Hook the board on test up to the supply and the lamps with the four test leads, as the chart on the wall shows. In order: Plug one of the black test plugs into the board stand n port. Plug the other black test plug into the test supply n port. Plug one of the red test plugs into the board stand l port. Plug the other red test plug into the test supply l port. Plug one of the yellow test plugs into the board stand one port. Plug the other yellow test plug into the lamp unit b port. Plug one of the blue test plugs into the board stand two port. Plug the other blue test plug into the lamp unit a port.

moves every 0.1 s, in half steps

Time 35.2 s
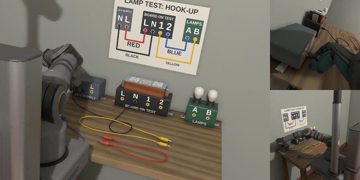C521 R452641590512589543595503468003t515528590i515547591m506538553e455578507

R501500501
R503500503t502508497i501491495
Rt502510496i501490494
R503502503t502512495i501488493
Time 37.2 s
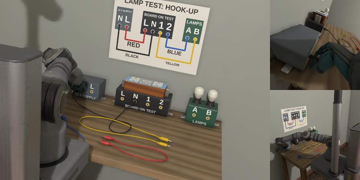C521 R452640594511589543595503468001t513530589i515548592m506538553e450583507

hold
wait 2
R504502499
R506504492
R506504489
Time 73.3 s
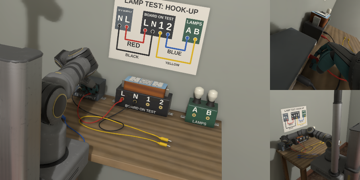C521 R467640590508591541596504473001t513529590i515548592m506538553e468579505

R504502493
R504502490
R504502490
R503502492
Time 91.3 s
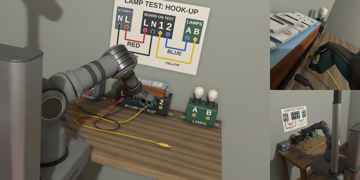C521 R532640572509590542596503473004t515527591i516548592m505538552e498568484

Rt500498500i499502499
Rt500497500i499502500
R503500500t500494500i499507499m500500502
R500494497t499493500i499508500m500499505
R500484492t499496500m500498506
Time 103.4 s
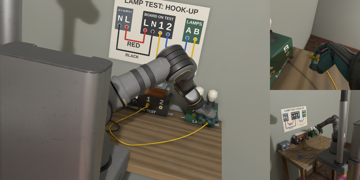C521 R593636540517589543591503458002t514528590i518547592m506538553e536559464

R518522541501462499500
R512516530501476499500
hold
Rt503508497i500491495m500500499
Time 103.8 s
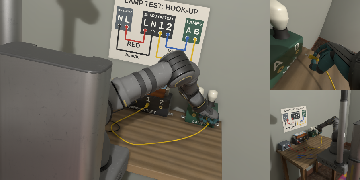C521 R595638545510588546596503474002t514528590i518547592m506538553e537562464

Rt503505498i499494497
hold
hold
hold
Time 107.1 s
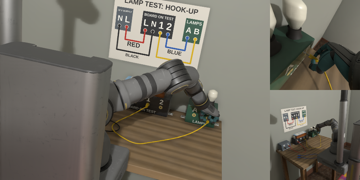C521 R597640552503592538598504483003t514527591i515547592m506538552e537570470

R500502503500502500500t502508497i502492495
hold
R500502506499504501500
Rt501509496i501491494
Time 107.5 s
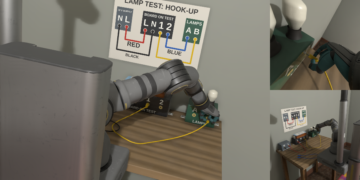C521 R597640552503592538598504482003t515528591i517547592m506538552e537570471

R498502507500504500500t501511495i501489493
R498502507500504500500t502513494i501488492
R498502510500506500500t502514493i502486491
R500502511500508500500t503515492i503485490
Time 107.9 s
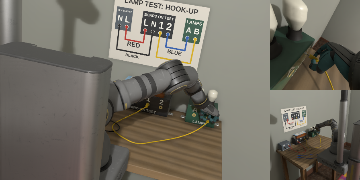C521 R597640553504592538598504480002t514528590i516547592m506538552e537571472

R500502514t503517491i504484488
R500500517500506500500
R500500517
R498500516
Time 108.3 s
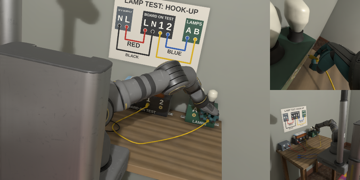C521 R597640554505593538597504476002t513529590i515547592m506538552e536572474

R498502516
R498504516
R500506517
R500508517
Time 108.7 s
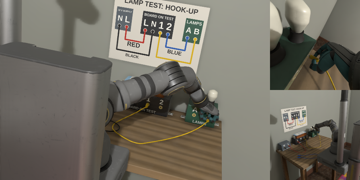C521 R597640555506593537597504475002t513529590i515547592m506538552e536573475

hold
R498506516
R498504516
R497502517
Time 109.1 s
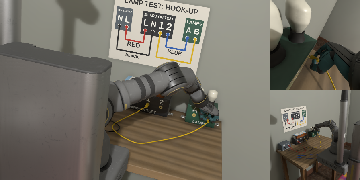C521 R598641555506592538597504475001t512529590i515547591m506538552e535573475

Rt505516491i504484489
hold
R498502516
R498502510500498500500
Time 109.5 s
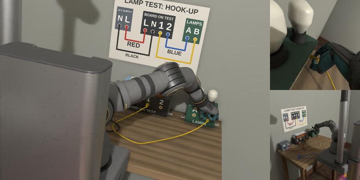C521 R598640556506592538597504475001t512529590i515547592m506538552e535574476

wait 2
R500502503
R500502497
R500504494
R500502494
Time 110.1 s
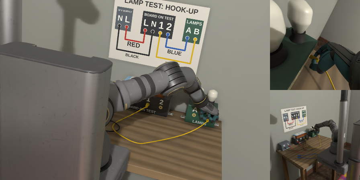C521 R598640556506592538597504476002t513529590i515547592m506538552e536573475

hold
Rt502512494i503487492
Rt501508496i502491495
Rt500507497i501492496
Rt501508496i502491495
R501504499t500508496i501492495
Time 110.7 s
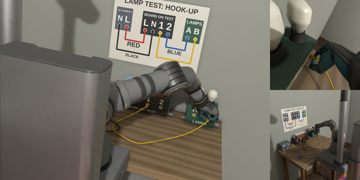C521 R598640555506592538597504476002t514528590i516547592m506538552e536573475

Rt501510495i502490494
Rt500509496i500491495
Rt500507497i501493496
Rt500502499i501497499
R501502499t500499500i501500500
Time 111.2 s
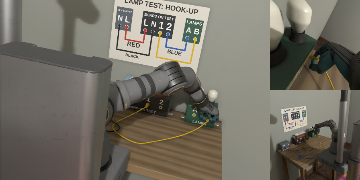C521 R598641555506592538597504476004t514527590i516547592m506538552e536573475

Rt500499500i500501500
R501502501t500499500i500502500
Rt500498500i500503500
R500502500t500495500i500508499m500500502
R500494497t500492500i499509499m500499505
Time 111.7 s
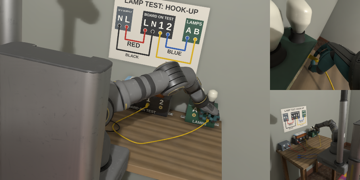C521 R598641555506592538597504476010t514523590i516553592m506538553e536573475

R499486493m500498506
R499468487t500499500m500499506
R497456480i499501500m500500505
R498450477m500500504
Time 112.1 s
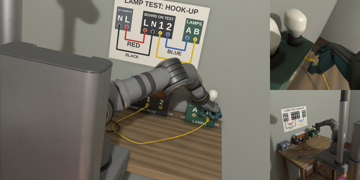C521 R597635553506592538597504476015t514520590i514558591m506537560e536570473

R496452479
R499466484
hold
hold
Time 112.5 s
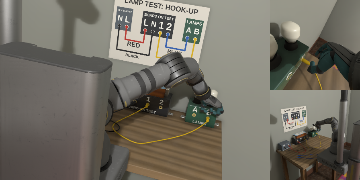C521 R597630551506592538597504476014t514520590i514558591m506536562e536565469

hold
R500502500
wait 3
R486484494500498500500
R468466490500496500500
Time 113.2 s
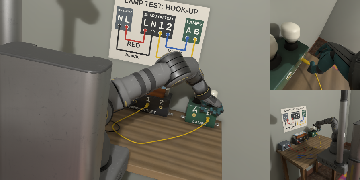C521 R596629551505592538597504477014t514521590i514558591m506536562e536564469

R434456483501488499500
R403462480503482500500e478424449
R379474478503478500500e470420446
R365488478501476501500e464424451
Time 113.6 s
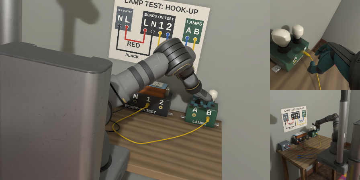C521 R585623548503592540599504484014t514521590i514558591m506536562e533553462

R359496478501476501500e458430460
R356502478501476501500e455436465
R356504478501476501500
R355504479501474501500
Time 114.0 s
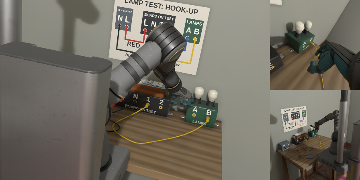C521 R560622545498591541600503498014t514521590i514558591m506536562e526543456

R355504485501474501500
R356504492501474501500e452460491
R356504506501474501500e460472502
R358504521501474501500e472484514
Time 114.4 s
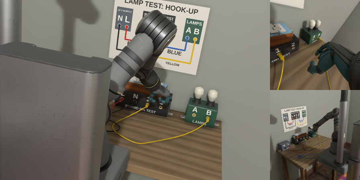C521 R537622544492591541599503512014t514521590i514558591m506536562e518536455

R360504530501474501500
R359504533501474501500
R360504530501474501500
R360504522501476501500e480500534
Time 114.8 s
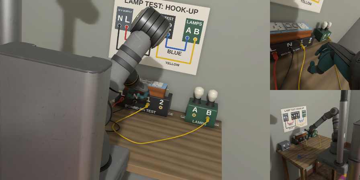C521 R515622549486590541597503525014t514521590i514558591m506536562e515535459

R358502515503478503500e478500532
R358502506503478503500e478500532
R357502499503478503500e473500532
R357502494503478500500e471500534
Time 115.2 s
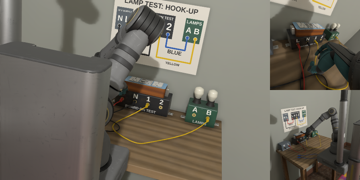C521 R493622550481590540593504536014t514521590i514558591m506536562e511535464

R359502487503478500500
R357504482501480501500
R359506478501480501500
R362512473501478501500
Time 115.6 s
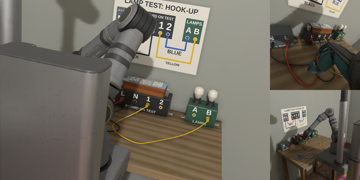C521 R470622547477589539589503546014t514521590i514558591m506536562e506535470

R375526460501478501500e467514543
R393542445501478501500e472516543
R425558437503480503500
R454566436503482503500
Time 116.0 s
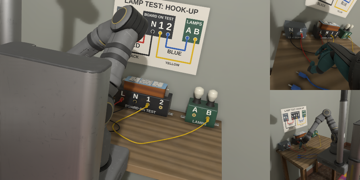C521 R454628539472589537583503556014t514521590i514558591m506536562e501538478

R478566449500486503500
R492558466500488503500
R497540483
R500524492
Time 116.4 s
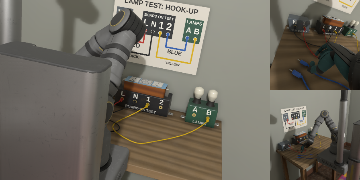C521 R451636534469588535579504561014t514521590i514558591m506536562e500541482

hold
hold
hold
R500520500500502500500
R499538499500504500500
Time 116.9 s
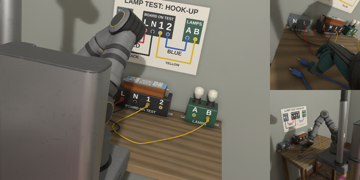C521 R451637534468588535579504561014t514521590i514558591m506536562e500541483

R497554497499506499500
R497556497
R499550496500506497500
R500540497501506499500
